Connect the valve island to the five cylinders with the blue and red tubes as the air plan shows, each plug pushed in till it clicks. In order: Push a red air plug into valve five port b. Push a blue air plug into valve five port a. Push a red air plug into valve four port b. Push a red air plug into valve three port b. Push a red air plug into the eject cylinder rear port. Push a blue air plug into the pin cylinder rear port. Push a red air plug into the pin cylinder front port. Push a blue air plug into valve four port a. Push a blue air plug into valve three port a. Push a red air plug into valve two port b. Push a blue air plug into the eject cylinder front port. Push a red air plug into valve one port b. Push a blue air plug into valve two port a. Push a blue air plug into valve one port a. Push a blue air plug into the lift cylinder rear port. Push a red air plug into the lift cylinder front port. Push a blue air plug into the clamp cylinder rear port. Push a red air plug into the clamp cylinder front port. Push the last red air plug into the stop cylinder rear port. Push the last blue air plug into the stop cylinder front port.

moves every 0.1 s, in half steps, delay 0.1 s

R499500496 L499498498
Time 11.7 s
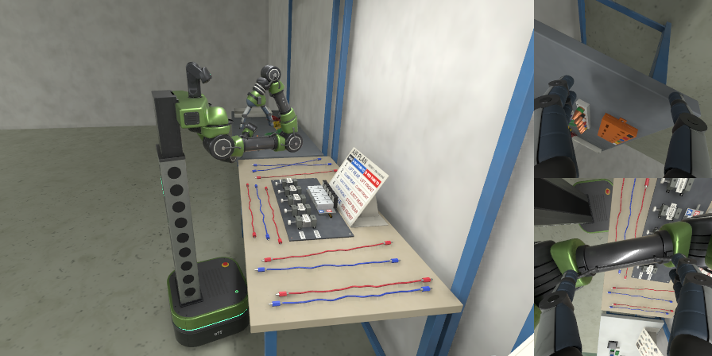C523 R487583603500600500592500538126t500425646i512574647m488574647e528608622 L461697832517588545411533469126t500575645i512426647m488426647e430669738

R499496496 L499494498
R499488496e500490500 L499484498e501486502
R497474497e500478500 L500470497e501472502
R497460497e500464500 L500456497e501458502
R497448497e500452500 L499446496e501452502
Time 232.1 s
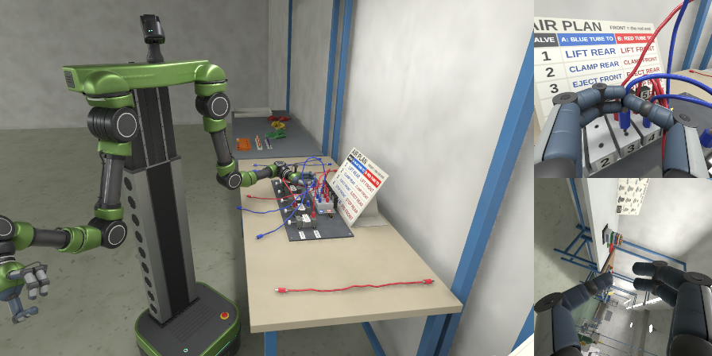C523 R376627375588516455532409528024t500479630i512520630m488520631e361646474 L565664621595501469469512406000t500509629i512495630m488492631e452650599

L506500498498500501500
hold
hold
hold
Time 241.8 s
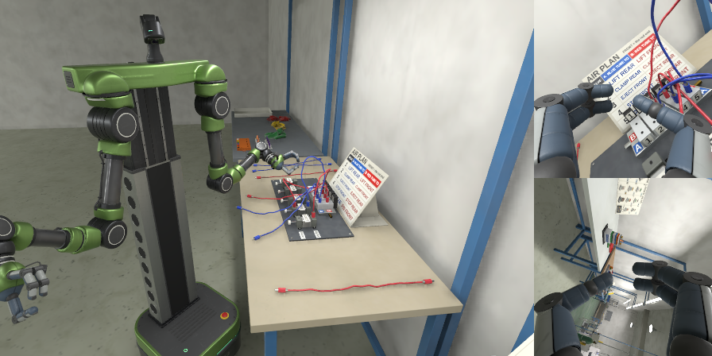C523 R376627375588516455532409528024t500479630i512520630m488520631e361646474 L542641634598497479486568428024t500521630i512480631m488480630e442651591

L482404492540496482500
L494406487538496480500
L510408481538498480500
L523410478538498483500
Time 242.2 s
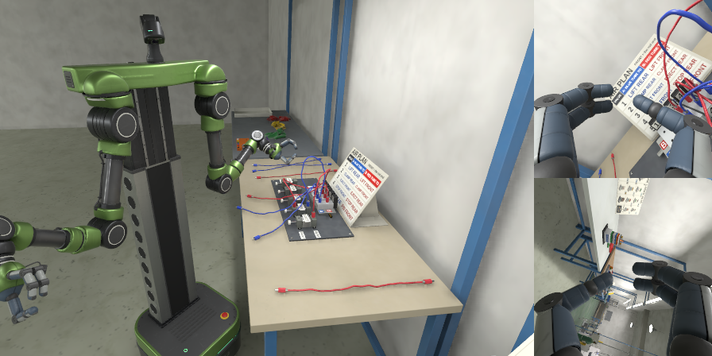C523 R376627375588516455532409528024t500479630i512520630m488520631e361646474 L539624632597491479496585447024t500521630i512480631m488480630e441651590

L534412476538498483500
L539418475538498483500
L539426477534498484500
L534438481528500486500
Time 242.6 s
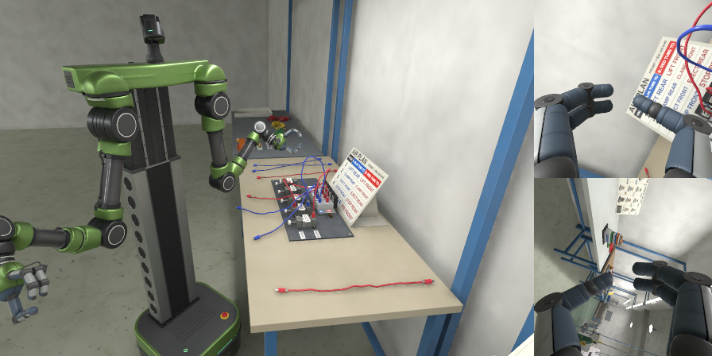C523 R376627375588516455532409528024t500479630i512520630m488520631e361646474 L545608627597486478506595469024t500521630i512480631m488480630e444651594

L525454486521500490500
L516470491513500494500
L507484496507500496500
hold
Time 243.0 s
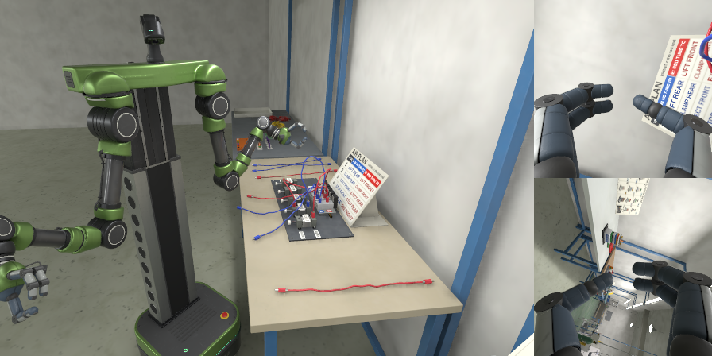C523 R376627375588516455532409528024t500479630i512520630m488520631e361646474 L550600625596484476511597481024t500521630i512480631m488480630e449651597

hold
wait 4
L498502501
hold
hold
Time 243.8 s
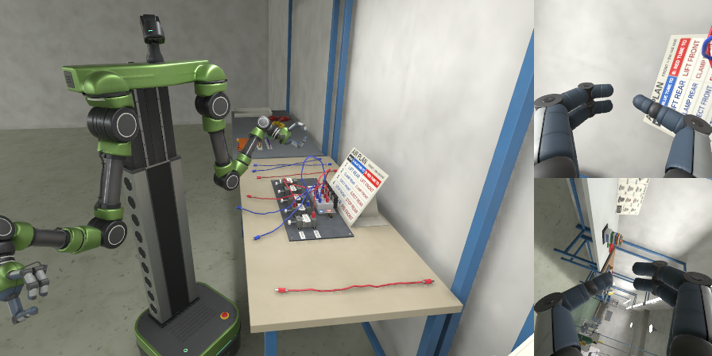C523 R376627375588516455532409528024t500479630i512520630m488520631e361646474 L550600624596484476512598481024t500521630i512480631m488480630e449650598

hold
hold
B498504500
B494510500
B490518500
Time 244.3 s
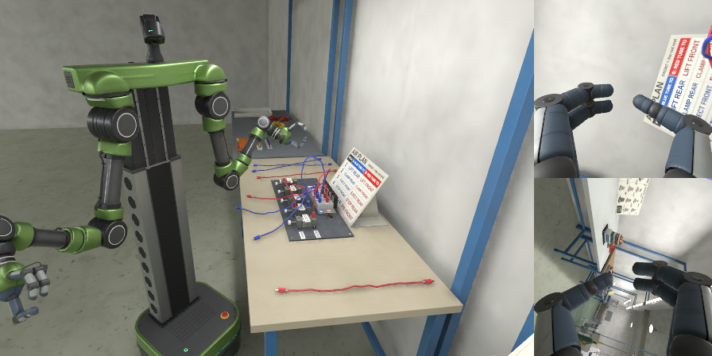C523 R376628375588517455532409528024t500479630i512520630m488520631e361646474 L550600625596484476512598482024t500521630i512480631m488480630e449650598

B487525500
B483532499
B479538499
B476544500
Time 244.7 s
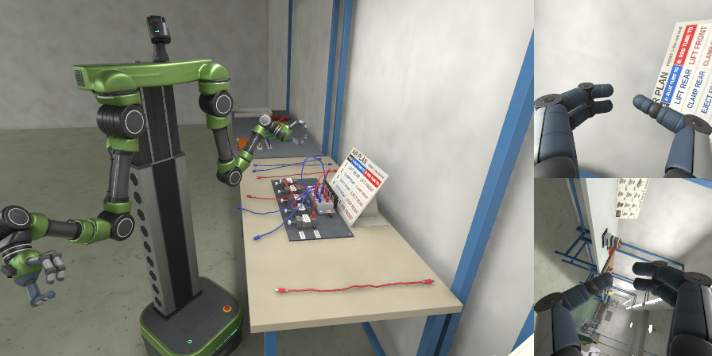C523 R378627389588516454532409528024t500479630i512520630m488520631e363646486 L553600639596484476512598481024t500521630i512480631m488480630e451650610

B474548500
B471552499
B469556499
B468559500
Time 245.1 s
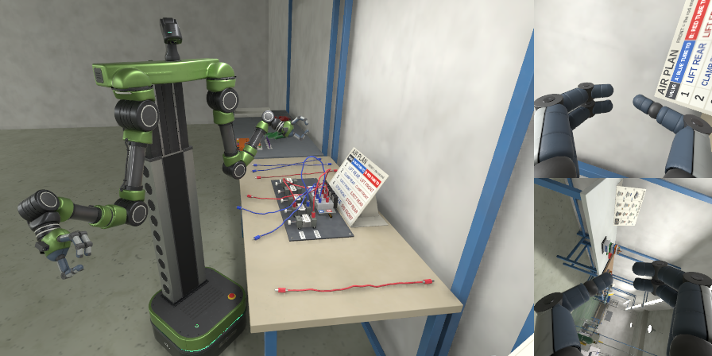C523 R382628414587516454532409528024t500479630i512520630m488520631e366646510 L557600663596484476512598482024t500521630i512480631m488480630e455650633

L500500506 B467560500
B467561499
B467561499
B467560499
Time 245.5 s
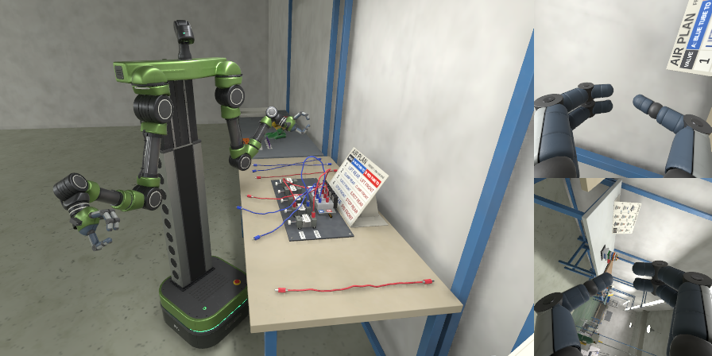C523 R386627444587516454532409528024t500479630i512520630m488520631e371646539 L562600693596484475512598481024t500521630i512480631m488480630e460650663

B468559499
B470556499
B472552500
B474547500
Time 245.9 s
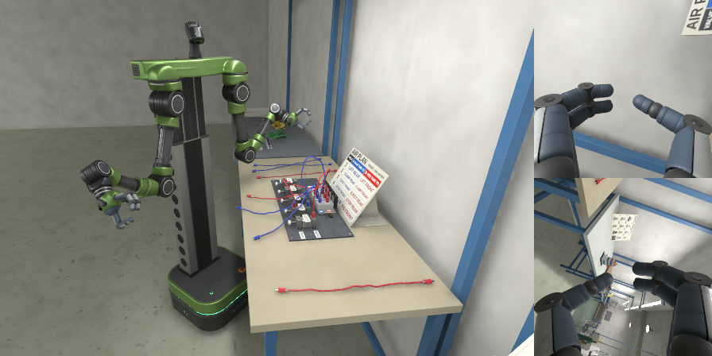C523 R391627473587516454532410528024t500479630i512520630m488520631e376646568 L567600721595484475512597481024t500521630i512480631m488480630e465650692

B476543500
B480537499
B483531499
B487524500
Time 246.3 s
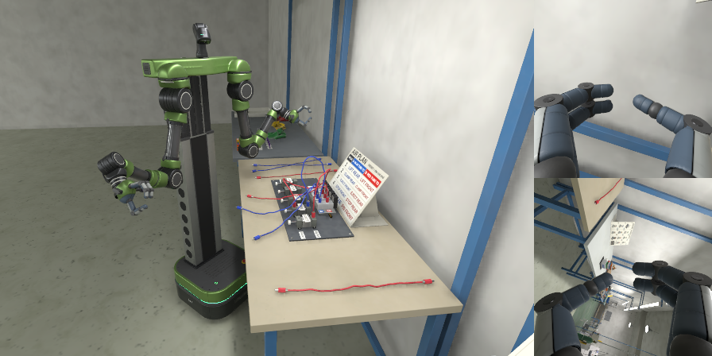C523 R394627494587516454532410528024t500479630i512520630m488520631e379646590 L570600742595484475512597481024t500521630i512480631m488480630e468650713

B491517500
B495509500
hold
hold
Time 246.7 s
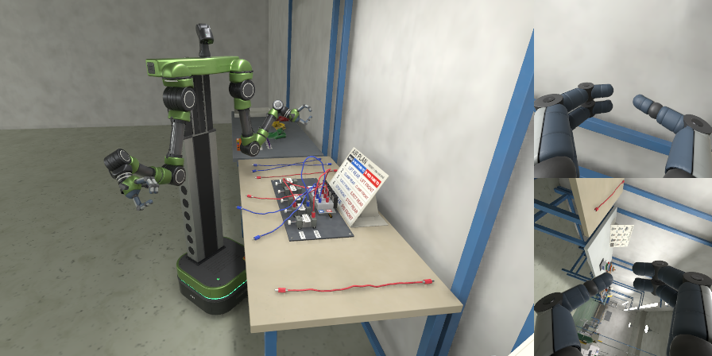C523 R395627501587516454532410528024t500479630i512520630m488520631e381646599 L572601749595484475512597481024t500521630i512480631m488480630e470650722

hold
hold
hold
hold
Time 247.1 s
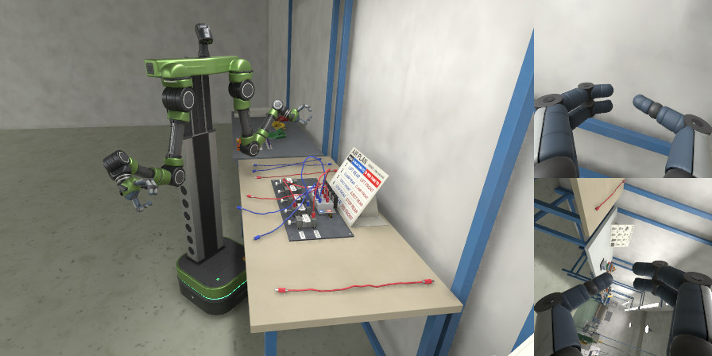C523 R395627500587516454532409528024t500479630i512520630m488520631e381646599 L571600748595484475512598481024t500521630i512480631m488480630e470650722

hold
hold
hold
L507514499507504505500
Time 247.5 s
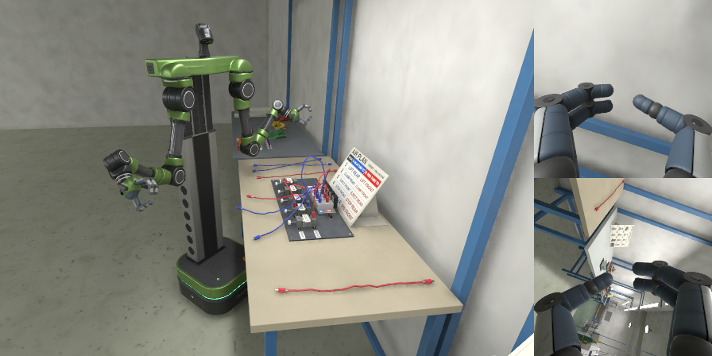C523 R395627500587516454532409528024t500479630i512520630m488520631e381646599 L571600748595484475512598481024t500521630i512480631m488480630e470650722

L519532497515508511500
L530554495523512517500
L536566493530514522500
L540572492534516524500
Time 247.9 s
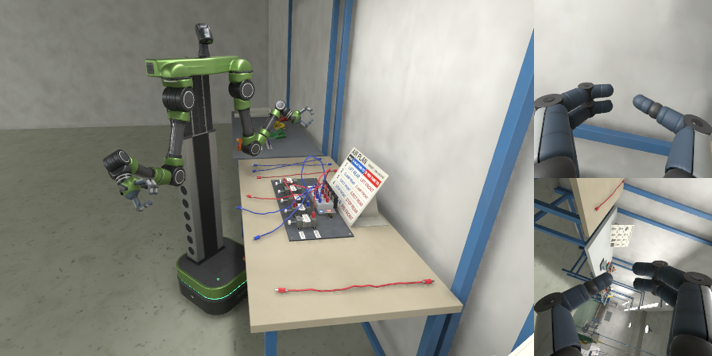C523 R395627500587516454532409528024t500479630i512520630m488520631e381646599 L575607747595493469504599491024t500521630i512480631m488480630e472650723

L540574492535518525500
L540576492535518525500
L540576492535518525500
L540576492535516525500
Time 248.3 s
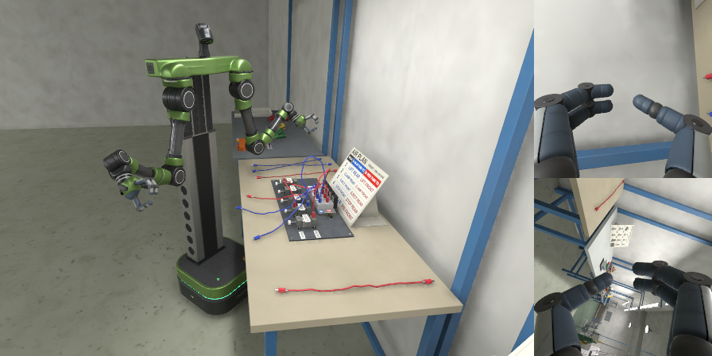C523 R395627500587516454532409528024t500479630i512520630m488520631e381646599 L582621745590515459489599513024t500521630i512480631m488480630e478649726

L539574490533516527500
L539574490533516527500
L539572490532518525500
L539572490533518527500
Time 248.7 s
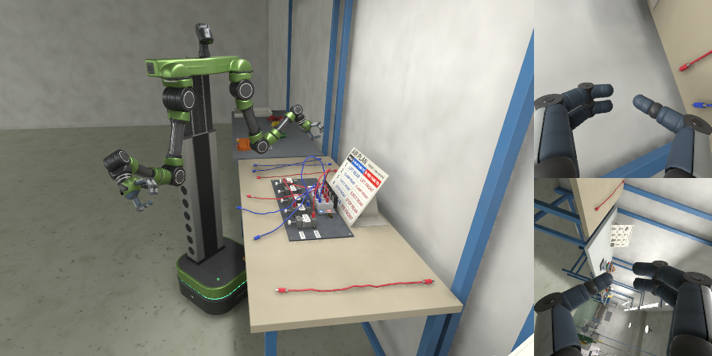C523 R395627500587516454532409528024t500479630i512520630m488520631e381646599 L590635743581537456477591535024t500521630i512480631m488480630e485647727

L539570490533518527500
L538566489533516527500
L536564490533516527500
L535558488532516528500
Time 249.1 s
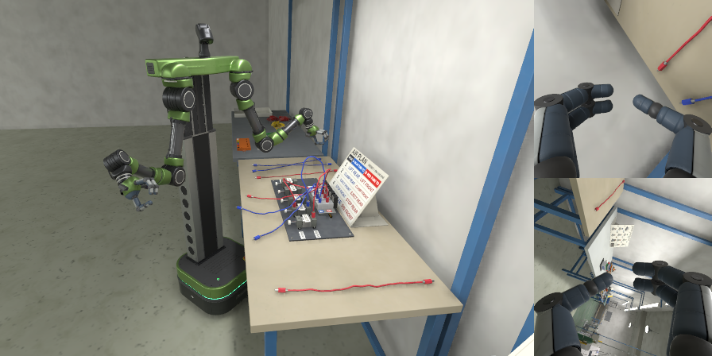C523 R395627500587516454532409528024t500479630i512520630m488520631e381646599 L597649741569559457468577555024t500521630i512480631m488480630e493645727

L534556487532516528500
L532554485532516528500
L529552485532516528500
L527548485530516529500
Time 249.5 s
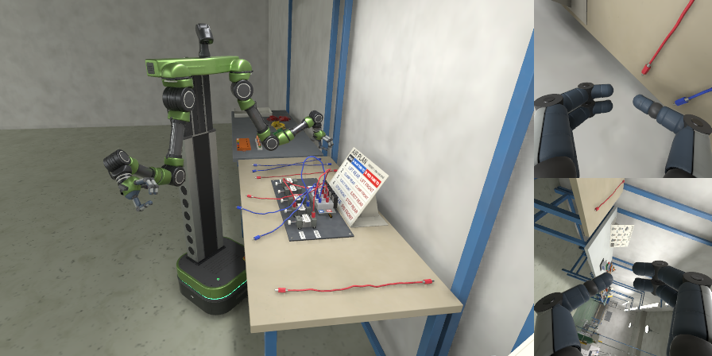C523 R395627500587516454532409528024t500479630i512520630m488520631e381646599 L603660738552577464463559572024t500521630i512480631m488480630e502641725

L527548485530516529500
L524546485530516529500
L522546486530516529500
L518546487532516528500
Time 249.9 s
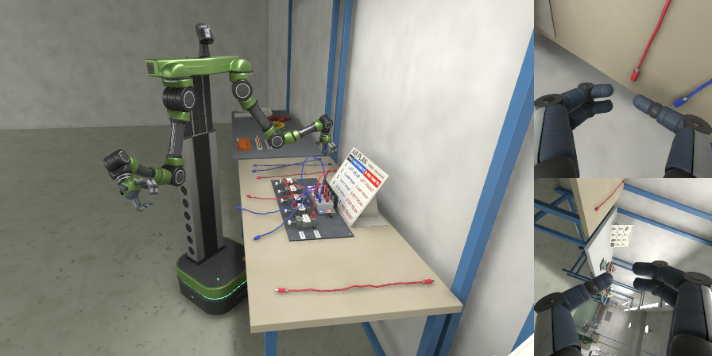C523 R395627500587516454532409528024t500479630i512520630m488520631e381646599 L607669736533591476462537585024t500521630i512480631m488480630e512636722

L514546488532516528500
L511542491529516525500
L508536493525514523500
L505528496520510517500
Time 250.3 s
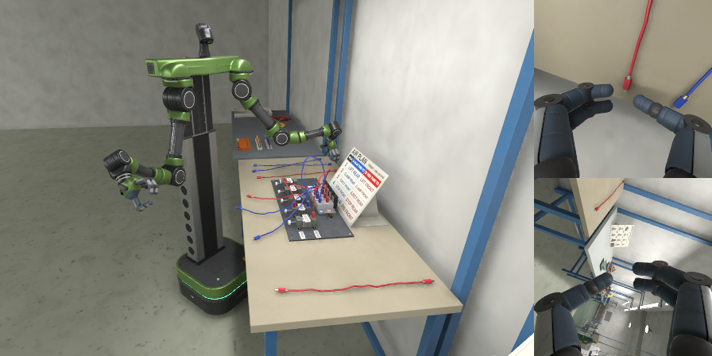C523 R395627500587516454532409528024t500479630i512520630m488520631e381646599 L610677734515598491467514593024t500521630i512480631m488480630e520630718

L500518497516508513500
L499508498
hold
hold
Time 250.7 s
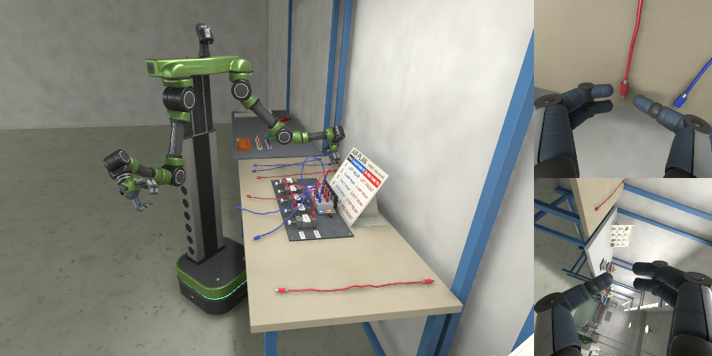C523 R395627500587516454532409528024t500479630i512520630m488520631e381646599 L610681734508600499471503596024t500521630i512480631m488480630e524627715

hold
L498500501
L498504501t500496500i500504500m500504500
L496524501500504500500t500498499i500502499m500501499
L491546502498506501500t500497500i500503500m500503500
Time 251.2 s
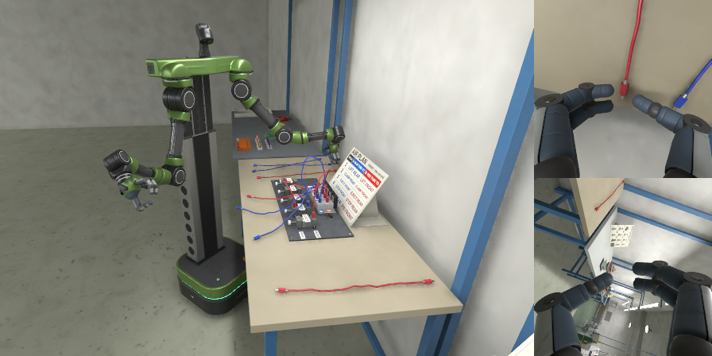C523 R395627500587516454532409528024t500479630i512520630m488520631e381646599 L610681734508600499471503596021t500519630i512482631m488482630e524627715

L489564502498508501500t500497499i500502499m500502500
L491568502500508500500t500499500i500501500
L494562502t500498499i500502499
L497550500t500497500i500504500m500504500
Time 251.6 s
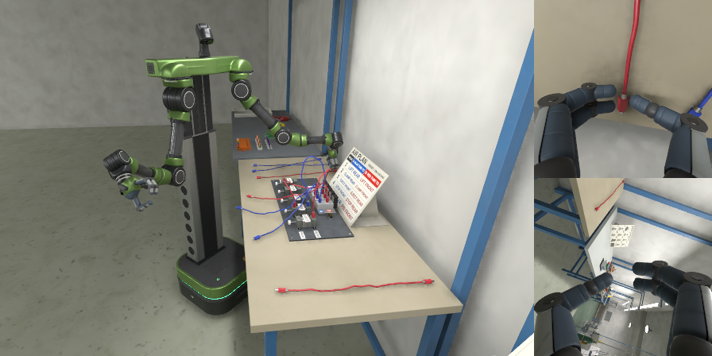C523 R395627500587516454532409528024t500479630i512520630m488520631e381646599 L609693734507600499476503597016t500517629i512483630m488484630e523628715

L498532501t500496500i500504500m500505500
L498518501t500496501i500504501
Lt500496500i500504500m500505500
L497506500t500497501i500505500m500505500
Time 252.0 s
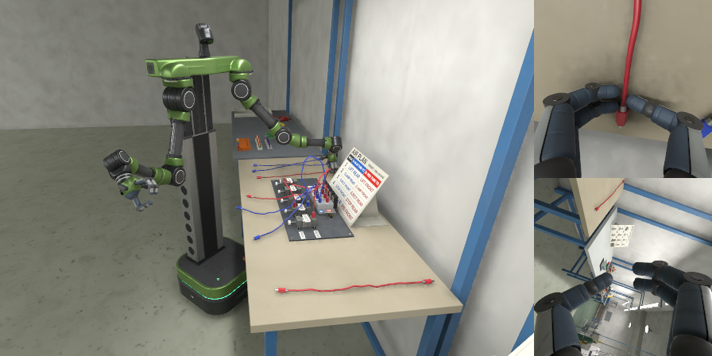C523 R395627500587516454532409528024t500479630i512520630m488520631e381646599 L609698734507600499476503597007t500512628i512488631m488488630e523627715

Lt500497501i500505500m500505500
Lt500497501i500505500m500499500
Lt500501501i500505500
Li500506499
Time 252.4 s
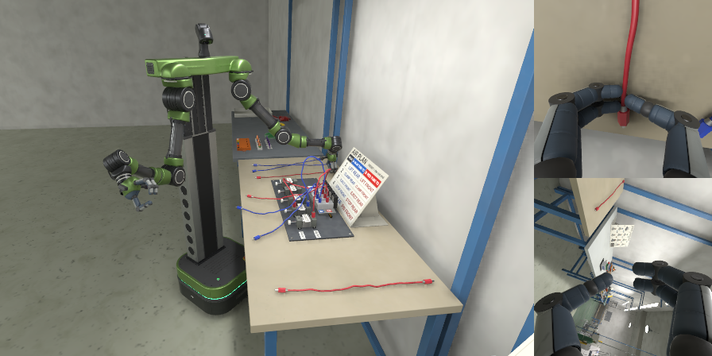C523 R395627500587516454532409528024t500479630i512520630m488520631e381646599 L608698734508600499476503597003t500511629i512491631m488490631e524627715

Li500506499
L497504500i500506500
L498494501i500501500
L497482503t500497499i500502498m500503499
